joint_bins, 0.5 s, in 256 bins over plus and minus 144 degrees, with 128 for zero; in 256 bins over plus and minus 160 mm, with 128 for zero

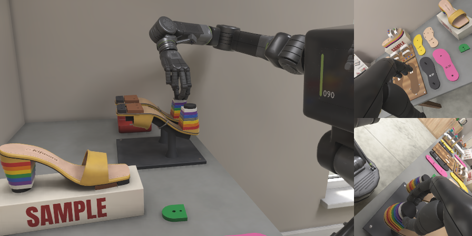R joints 132 76 -120 100 136 -82 -74, 391 -336 165, 0 2 -100, -9 100 2, 30, tips 15 24 125, 24 69 126, 6 69 125, -10 40 66, -22 39 59. L joints 117 70 -56 133 99 -108 63, 325 264 315, 0 0 -100, -100 0 0, 96, tips 15 12 123, 21 -106 124, 4 -106 125, -13 -107 122, -28 -104 102. Torso joints 216. Base. Camera 708 535 343, -32 -91 -27, -94 33 1

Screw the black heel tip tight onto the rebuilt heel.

131 141 132 144 106 143 174 35 129 136 125 127 124 126 128 125 126 128 128 126 129 129 126 128 128 128 128 128 128 128 255 128 128 128 128 128 128 128 128 128 128 128 128 128 128 128 128 128 128 128
